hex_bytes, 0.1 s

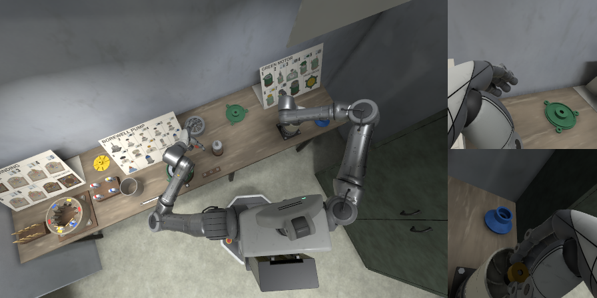R 402 1255 548, 0 100 0, 100 0 -1, 22, tips 15 30 133, 28 66 136, 7 70 136, -11 47 60. L -131 1164 414, 65 72 22, 32 0 -95, 104, tips 7 26 125, 25 -128 125, 6 -127 127, -11 -127 123. Base. Camera 1436, -1 96 28, 100 1 0

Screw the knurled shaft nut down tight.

8038037AD800800800BD37F27C780C8018397F57FE82B8008008008006D18457707F67677F90008008008008007D87E07FF8187FD80181E820800800800
